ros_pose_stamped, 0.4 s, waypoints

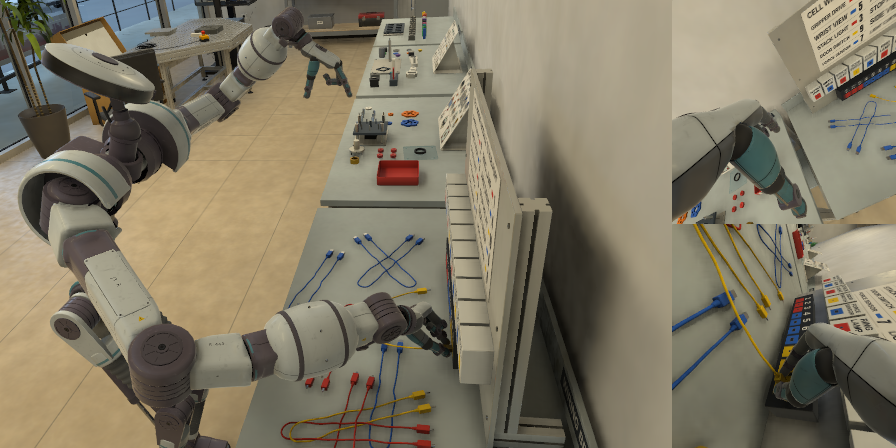R 905 -194 910, 66 -1 -75, 8 100 5, 4, tips 23 42 153, 24 76 155, 9 56 78. L 539 549 1310, 0 0 -100, -100 0 0, 85, tips 21 14 152, 22 -129 153, 8 -54 93. Base. Camera 837 -1181 1830, -15 85 -50, 99 14 -6
right_pose: {position: {x: 0.9053, y: -0.1941, z: 0.9100}, orientation: {x: 0.047, y: 0.935, z: 0.011, w: 0.351}}
right_gripper: {position: 0.0039}
right_thumb: {thumb_x: 0.0227, thumb_y: 0.0420, thumb_z: 0.1532}
right_index: {index_x: 0.0243, index_y: 0.0765, index_z: 0.1547}
right_middle: {middle_x: 0.0087, middle_y: 0.0562, middle_z: 0.0785}
left_pose: {position: {x: 0.5387, y: 0.5489, z: 1.3102}, orientation: {x: -0.707, y: 0.707, z: -0.002, w: 0.000}}
left_gripper: {position: 0.0852}
left_thumb: {thumb_x: 0.0214, thumb_y: 0.0139, thumb_z: 0.1518}
left_index: {index_x: 0.0216, index_y: -0.1293, index_z: 0.1525}
left_middle: {middle_x: 0.0082, middle_y: -0.0543, middle_z: 0.0928}
base: {forward: 0.0000, left: 0.0000, turn_left: 0.000}

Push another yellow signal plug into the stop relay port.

right_pose: {position: {x: 0.9052, y: -0.1938, z: 0.9106}, orientation: {x: 0.048, y: 0.935, z: 0.011, w: 0.351}}
right_gripper: {position: 0.0088}
right_thumb: {thumb_x: 0.0221, thumb_y: 0.0376, thumb_z: 0.1532}
right_index: {index_x: 0.0233, index_y: 0.0791, index_z: 0.1550}
right_middle: {middle_x: 0.0087, middle_y: 0.0557, middle_z: 0.0851}
left_pose: {position: {x: 0.5386, y: 0.5488, z: 1.3102}, orientation: {x: -0.707, y: 0.707, z: -0.002, w: 0.000}}
left_gripper: {position: 0.0851}
left_thumb: {thumb_x: 0.0214, thumb_y: 0.0135, thumb_z: 0.1519}
left_index: {index_x: 0.0219, index_y: -0.1295, index_z: 0.1525}
left_middle: {middle_x: 0.0081, middle_y: -0.0541, middle_z: 0.0932}
base: {forward: 0.0003, left: 0.0000, turn_left: 0.000}
